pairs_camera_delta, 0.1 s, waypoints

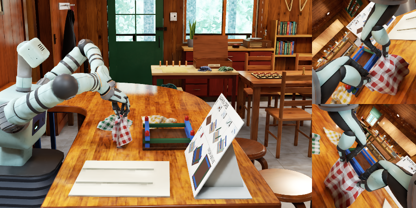R -157 53 1769, 4 94 34, 95 -14 29, 1, tips 13 32 105, 19 42 105, 4 48 104. L -161 36 1844, 5 99 14, -97 2 23, 0, tips 13 -33 104, 18 -43 106, 3 -48 104. Base. Camera 1626, 0 -97 -24

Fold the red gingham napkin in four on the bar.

R: position x=+21 y=-10 z=+17 rotation rx=+0.1 ry=+0.9 rz=-1.8 grip=-1 thumb thumb_x=+4 thumb_y=+29 thumb_z=-14 index index_x=-4 index_y=-21 index_z=-11 middle middle_x=+0 middle_y=-5 middle_z=-2 | L: position x=+21 y=-12 z=+17 rotation rx=+0.1 ry=+1.0 rz=-1.3 thumb thumb_x=+3 thumb_y=-27 thumb_z=-14 index index_x=-3 index_y=+21 index_z=-10 middle middle_x=+0 middle_y=+4 middle_z=-2 | base forward=+0 left=+0 turn_left=+0.0
